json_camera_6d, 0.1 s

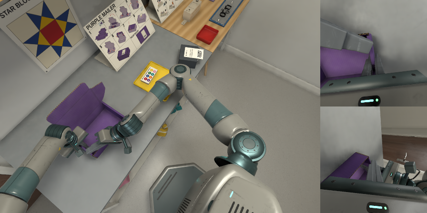R -320 200 791, -80 49 35, -48 -17 -86, 0. L -378 210 880, -1 41 91, -56 75 -35, 9. Base. Camera 911, 1 -41 -91
{"right": {"position": [-0.320, 0.200, 0.791], "rotation": [0.366, 0.854, -0.370, -0.481, -0.167, -0.861], "gripper": 0.000}, "left": {"position": [-0.378, 0.210, 0.880], "rotation": [0.828, 0.516, -0.220, -0.561, 0.751, -0.348], "gripper": 0.009}, "base": [0.000, 0.000, 0.000]}

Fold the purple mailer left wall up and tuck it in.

{"right": {"position": [-0.321, 0.201, 0.791], "rotation": [0.362, 0.853, -0.376, -0.482, -0.174, -0.859], "gripper": 0.000}, "left": {"position": [-0.378, 0.209, 0.880], "rotation": [0.828, 0.516, -0.219, -0.561, 0.752, -0.345], "gripper": 0.008}, "base": [0.000, 0.000, 0.000]}
